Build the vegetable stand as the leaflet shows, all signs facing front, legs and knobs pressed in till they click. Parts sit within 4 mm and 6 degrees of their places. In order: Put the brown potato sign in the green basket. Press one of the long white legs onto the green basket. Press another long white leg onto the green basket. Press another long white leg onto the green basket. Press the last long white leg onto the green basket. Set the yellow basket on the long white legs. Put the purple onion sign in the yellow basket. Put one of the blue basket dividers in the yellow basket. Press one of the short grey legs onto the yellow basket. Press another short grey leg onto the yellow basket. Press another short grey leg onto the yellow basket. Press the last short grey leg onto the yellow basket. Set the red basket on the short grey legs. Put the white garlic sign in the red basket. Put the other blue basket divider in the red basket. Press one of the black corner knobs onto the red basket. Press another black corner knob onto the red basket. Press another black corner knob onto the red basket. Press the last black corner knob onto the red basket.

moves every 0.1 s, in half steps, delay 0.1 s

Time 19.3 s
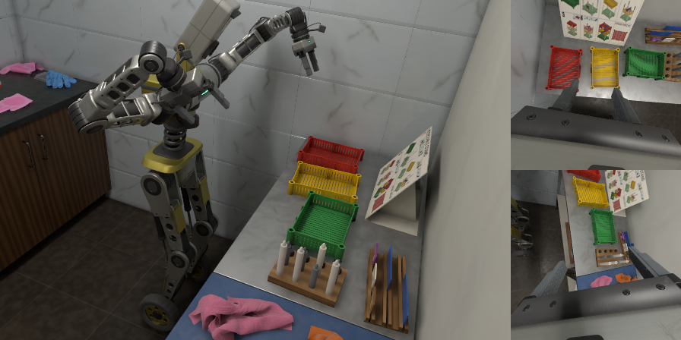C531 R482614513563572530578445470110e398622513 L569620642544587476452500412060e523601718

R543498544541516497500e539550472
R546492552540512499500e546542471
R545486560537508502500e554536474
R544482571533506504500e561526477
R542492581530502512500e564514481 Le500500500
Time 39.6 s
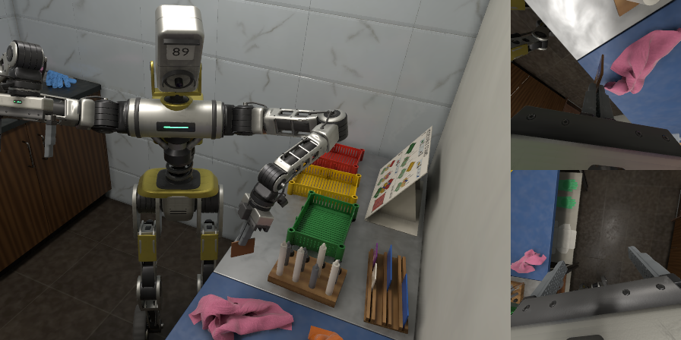C531 R379623458498591458400500505110e334618515 L508692472469594488537500407003e571625533

hold
hold
B500500506
B500500516
B500500527
R503500499 L502500501499500502500 B500500537
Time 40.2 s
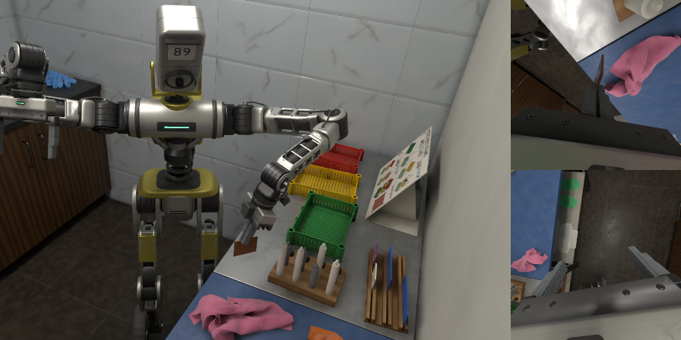C531 R383623456499591458400500502110e336618512 L511692474469594487540500408003e572625535

B500500547
L502500501 B500500555
R503500499 B500500563
L502500501 B500500569
B500500573
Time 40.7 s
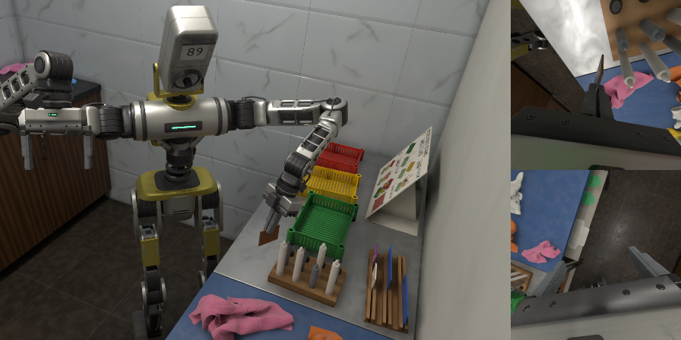C531 R412623443509591459402500479110e353617486 L532692491473594479560500420003e577625567

B500500575
B500500577
B500500577
B500500574
B500500570
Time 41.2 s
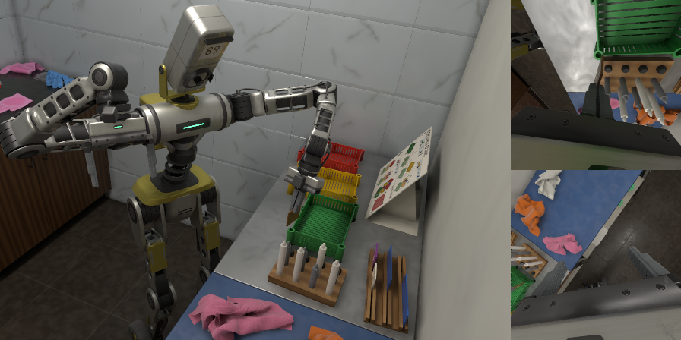C531 R447623438519591463411500454110e376617466 L550692516479594473579500439003e574625597

B500500565
B500500559
B500500551
B500500542
R498500499 B500500531
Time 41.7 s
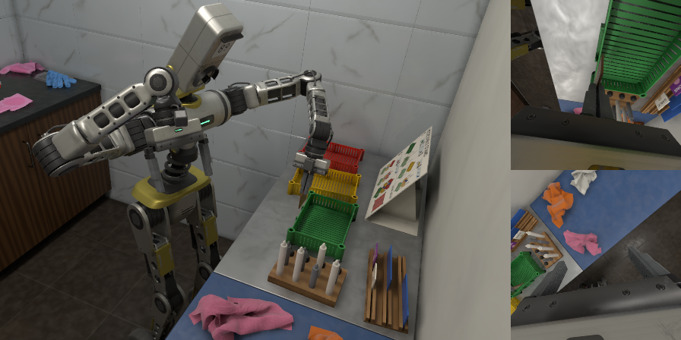C531 R479623441528591469425500434110e407617450 L560692542486594468592500460003e563625630

L499500497 B500500521
R496500498 B500500510
hold
hold
hold
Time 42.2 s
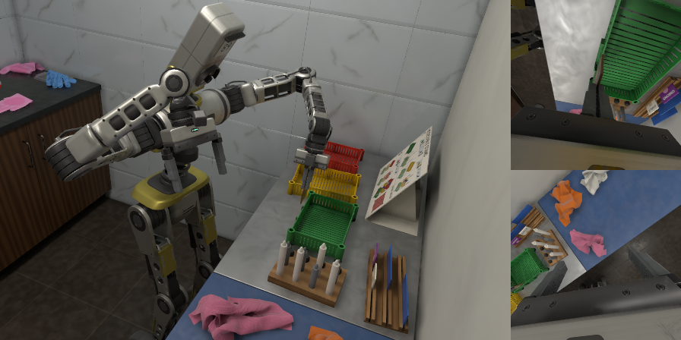C531 R483623442529591470428500431110e411618449 L561692546487594468593500463003e560625634

hold
L498502495500502500500
L496508489
L497528492500502500500
L499548497
L500536500
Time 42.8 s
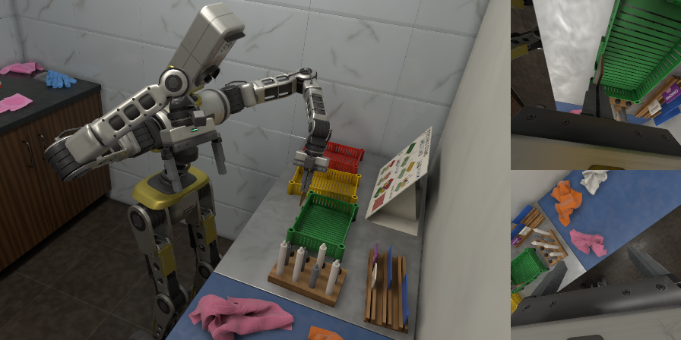C531 R483623442529591470428500431110e411618449 L561696545487594468593500462003e562627631

hold
hold
L500500500
L500504500
L497510501502502501500
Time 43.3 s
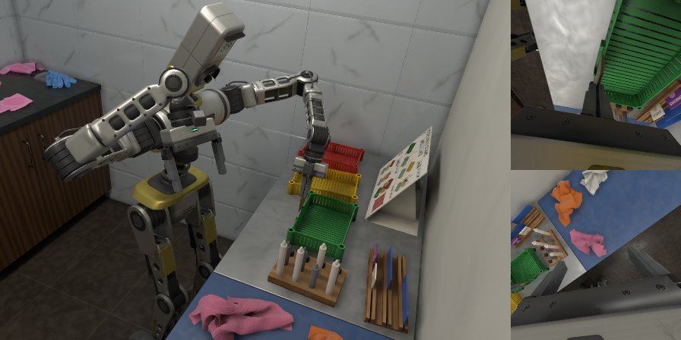C531 R483623442529591470428500431110e411618449 L561700545487594468593500462003e562627631

L497512501
L498512499
L500510500
L503506499
L505504498
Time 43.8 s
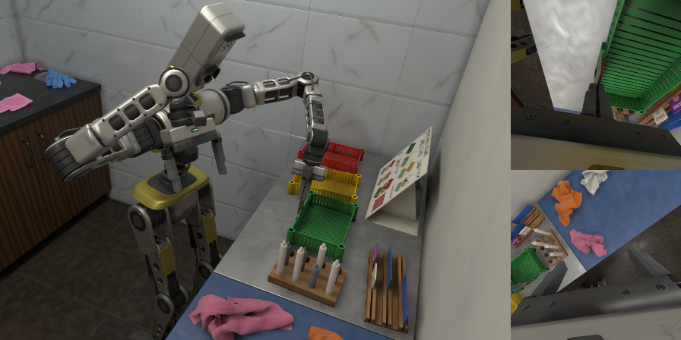C531 R483623442529591470428500431110e411618449 L561703545486594469592501461003e562628630

L503506499
L500510500
L500510500
L500510500
L500512500
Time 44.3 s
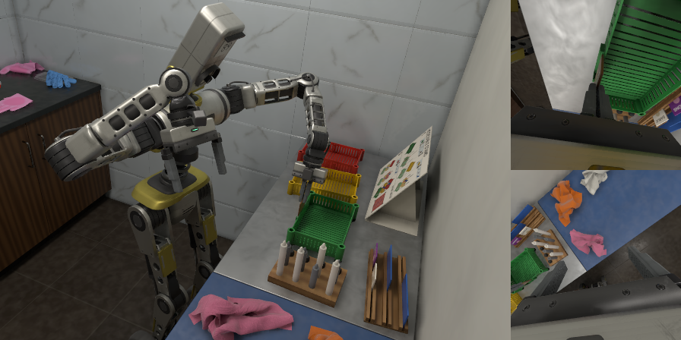C531 R483623442529591470428500431110e411618449 L561705545486594469592501461003e563629630

L500512500
L500510500
L500510500
L500512500e502498492
L500512500
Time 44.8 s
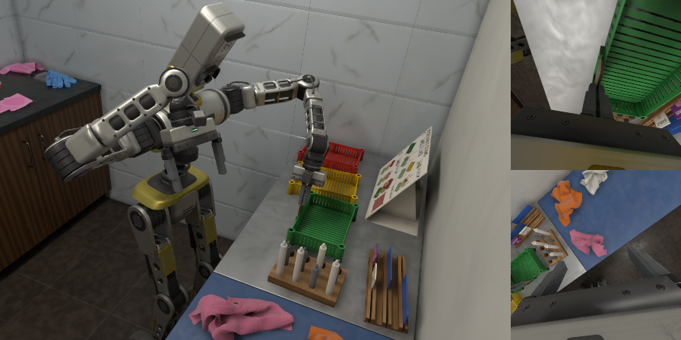C531 R483623442529591470428500431110e411618449 L561708545486594469592501461003e563630629

L500510500
L500510500
L500512500
L500512500
L500510500
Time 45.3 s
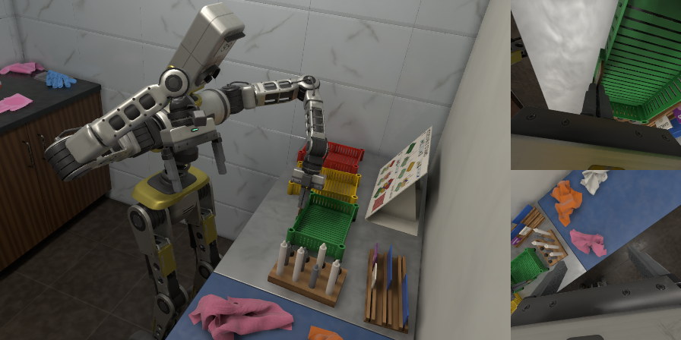C531 R483623442529591470428500431110e411618449 L561711545486594469592501461003e563631628

L500510500
L500510500
L500506500
hold
hold
L500502500500500500521
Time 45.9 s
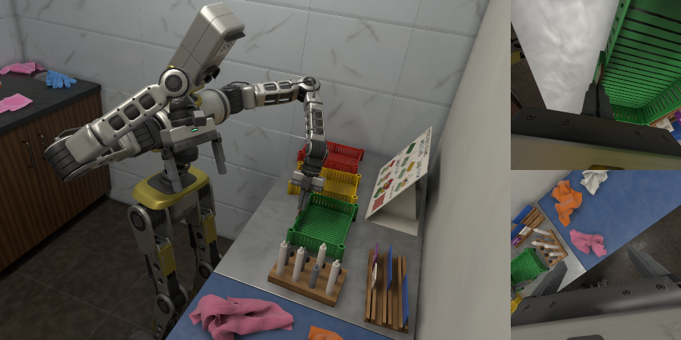C531 R483623442529591470428500431110e411618449 L561713545486594469592501461003e564632627

hold
hold
hold
L499494502501502498500
L499472502503508497500
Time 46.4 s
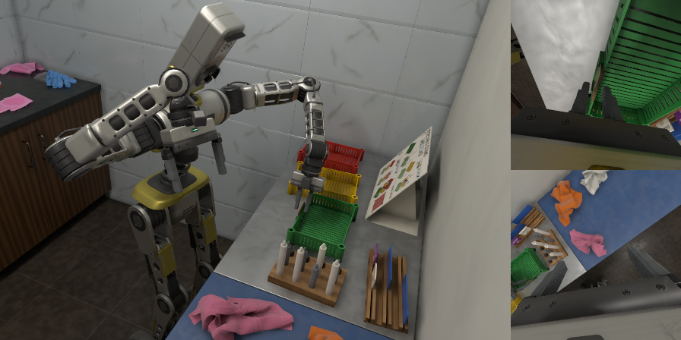C531 R483623442529591470428500431110e411618449 L561713545487594469592501461024e564632627

L499452497507514494500
L494452484512522492500
L490462469515528491540
L488472459516532490540e506468426
L485478456516532490531e502470419
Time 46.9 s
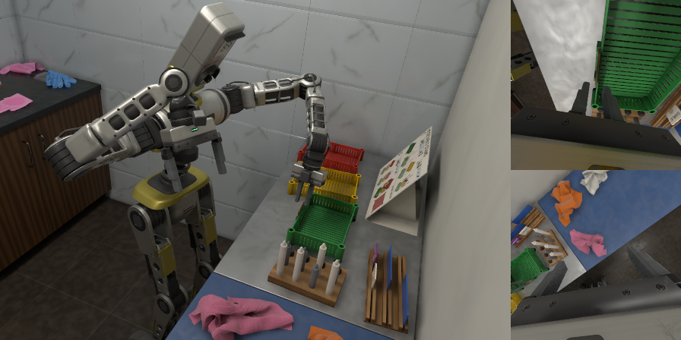C531 R483623442529591470428500431110e411618449 L560703541488597479585499447035e564627621

L484482453514532489500e497474420
L485482451513532486500e494480422
L484482453513532486500e489482422
L482480454513532486500
L482478452509530484500
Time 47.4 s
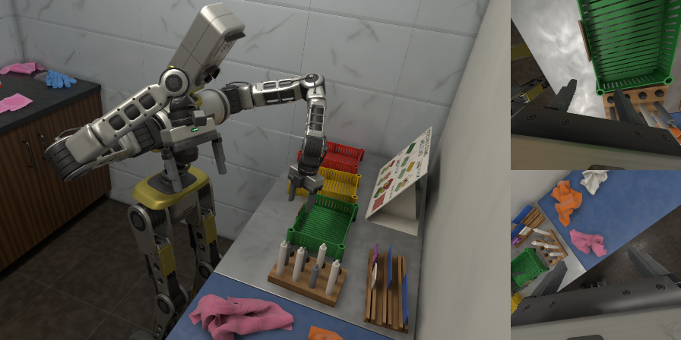C531 R483623442529591470428500431110e411618449 L555697527497600498562500421066e562619595

L484478453508530484500
L483476455510532483500
L482476454508532482500
L480474453506532483500
L482474454506532483500e466480449
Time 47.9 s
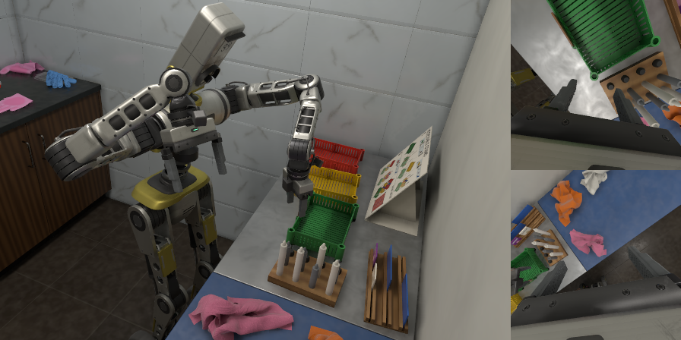C531 R483623442529591470428500431110e411618449 L550691514513599505535500406066e556615578

L482476454504532482500e464480450
L481476451502532481500
L481476451502530481500
L481480450502530481500
L483482446499532482500
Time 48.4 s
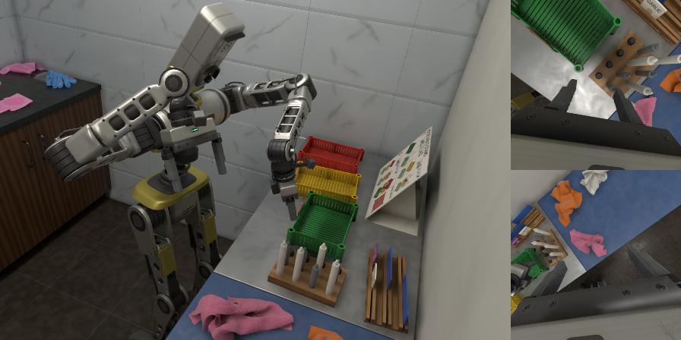C531 R483623442529591470428500431110e411618449 L545685502530595503508500400066e548611567

L484484444498532481500
L484490444496532480500e465492466
L483496441496532480500
L485502442495532482500
L485512447494530484500
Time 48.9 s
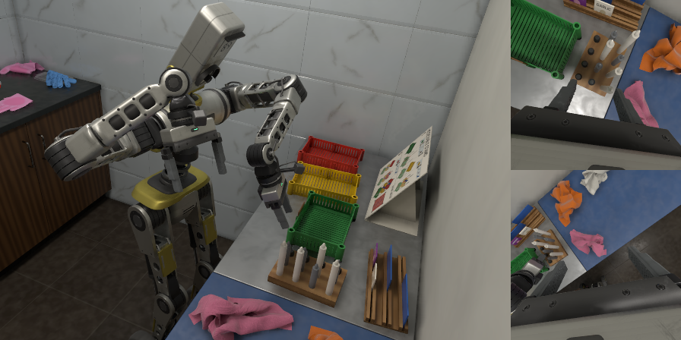C531 R483623442529591470428500431110e411618449 L540681485547587488475500403066e537611556

L492532465493526486500
L496544485496520489500
L500530496498510495500
hold
hold
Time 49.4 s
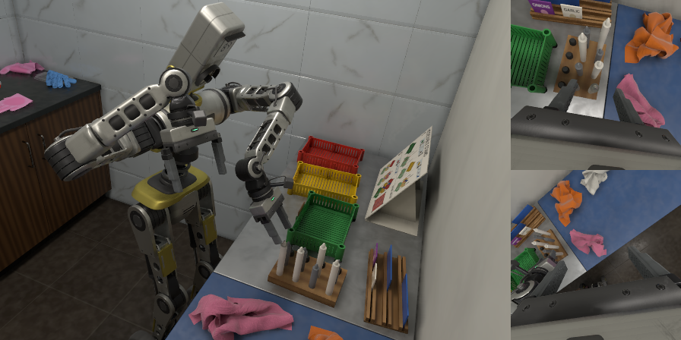C531 R483623442529591470428500431110e411618449 L539688479552582476458500409066e536614553

hold
L505530498500500500474
L511560494e509548489
L511568494e509554486
L513560495e510552492
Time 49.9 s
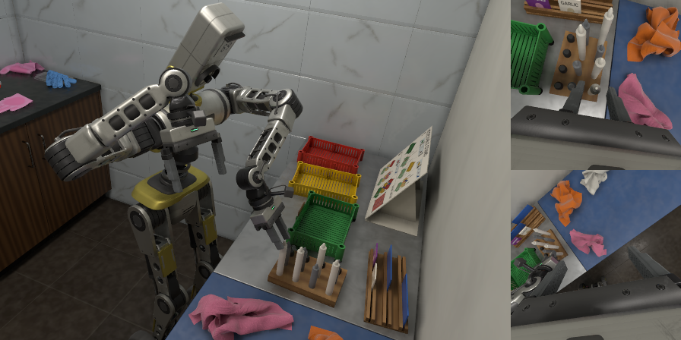C531 R483624442529591470428500431110e411618449 L541698478552582476458500409040e537622551

L508544497e511548494
L505532498498498499500e506536496
L503516499
hold
hold
